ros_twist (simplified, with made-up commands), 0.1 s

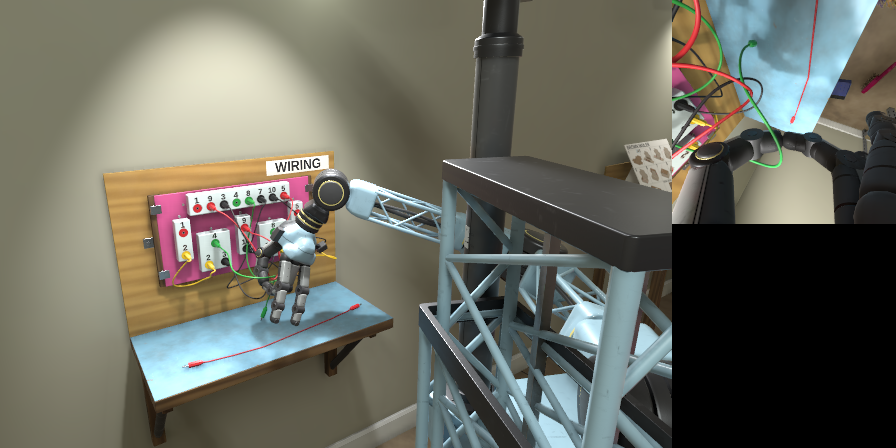R -392 612 902, -57 7 -82, 39 -85 -35, 0, tips 0 -13 158, 30 111 168, 0 7 160, -30 110 168. Base. Camera -368 -366 1342, 14 95 -29, 99 -15 -1

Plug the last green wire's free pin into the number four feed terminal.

twist: {linear: {x: 0.033, y: -0.033, z: 0.099}, angular: {x: 0.10, y: -0.04, z: -0.14}}
gripper: {position: 0.000}
thumb: {thumb_x: 0.000, thumb_y: 0.039, thumb_z: -0.026}
index: {index_x: 0.000, index_y: 0.000, index_z: 0.000}
middle: {middle_x: 0.000, middle_y: -0.069, middle_z: -0.043}
ring: {ring_x: 0.000, ring_y: 0.000, ring_z: 0.000}
cmd_vel: {linear: {x: 0.000, y: 0.000}, angular: {z: 0.00}}
